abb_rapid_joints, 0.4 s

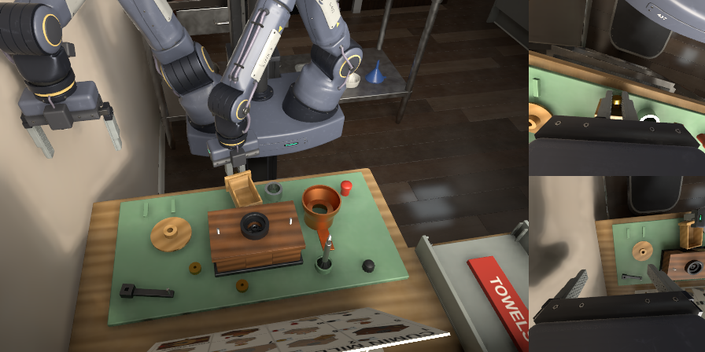R joints 0 8 -15 80 -17 87 -14, 412 -393 276, 0 0 -100, 0 100 0, 110. L joints -66 50 -21 100 4 47 59, 324 -116 51, 0 0 -100, -21 98 0, 16. Torso joints 512. Base. Camera 977 -151 758, -67 11 -74, 17 99 0
T_ROB_R: MoveAbsJ [-0.3,8.3,-14.7,80.2,-17.3,87.0,-14.0], vmax, fine, tool0;
T_ROB_R: g_MoveTo 110.0;
T_ROB_L: MoveAbsJ [-65.9,50.5,-20.7,100.1,4.4,47.4,58.7], vmax, fine, tool0;
T_ROB_L: g_MoveTo 16.1;
Set_torso [512.2];
Set_base [0.0,0.0,0.0];

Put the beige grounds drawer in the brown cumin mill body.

T_ROB_L: MoveAbsJ [-63.8,51.5,-20.8,97.3,4.0,48.7,57.2], vmax, fine, tool0;
T_ROB_L: g_MoveTo 0.0;
Set_base [0.1,0.1,0.0];
